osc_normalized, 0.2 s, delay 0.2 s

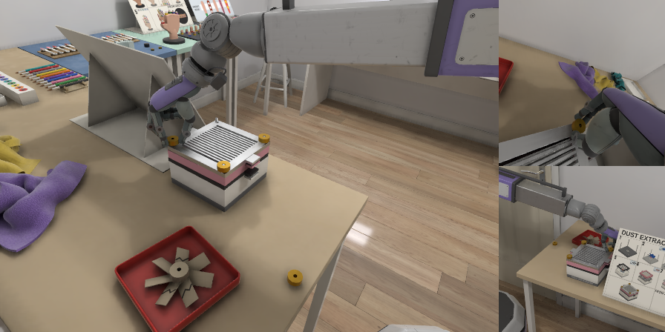R 808 113 879, -1 0 -100, 77 64 -1, 18, tips 15 30 122, 24 63 123, 6 64 122, -9 30 75, -17 31 66. Base. Camera 392 517 1216, 40 -71 -58, -85 -52 5

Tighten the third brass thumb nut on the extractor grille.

[-0.003, 0.003, -0.002, -0.003, -0.003, -0.601, 0.96, 0.003, 0.025, -0.012, -0.003, -0.019, -0.007, 0.002, -0.016, -0.006, 0.001, -0.006, -0.019, 0.001, 0.002, -0.018, 0.000, 0.000, 0.000]
